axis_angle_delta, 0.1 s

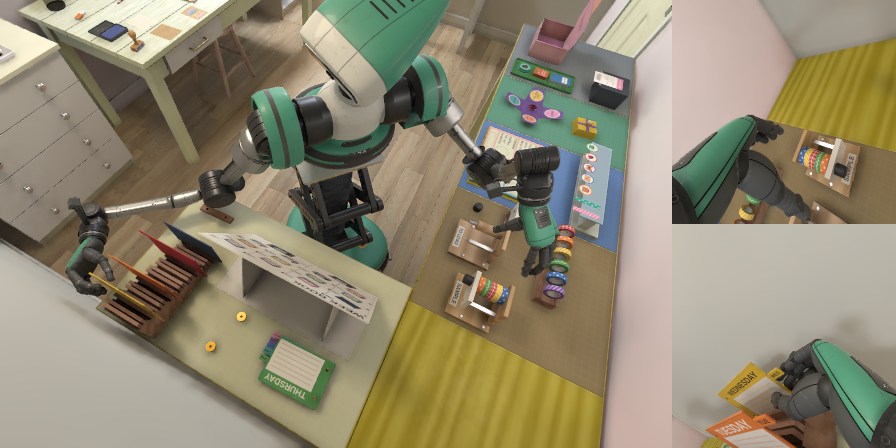R 219 -707 940, 84 54 0, 54 -84 9, 14, tips 15 32 124, 21 62 125, 4 61 126, -12 62 122, -28 64 109. L 540 203 1055, 0 0 -100, -100 0 0, 96, tips 15 12 123, 21 -106 124, 4 -106 125, -13 -107 122, -28 -104 102. Base. Camera 673 -336 1739, -44 23 -87, 39 92 5

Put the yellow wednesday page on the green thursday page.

right position: 0.0 0.0 0.0; gripper: 0.5; thumb: 0.0 0.5 0.0; index: 0.0 -0.4 0.0; middle: 0.0 -0.5 0.0; ring: 0.0 -0.5 0.0; little: 0.0 -0.4 0.0
base: 0.0 0.0 0.0
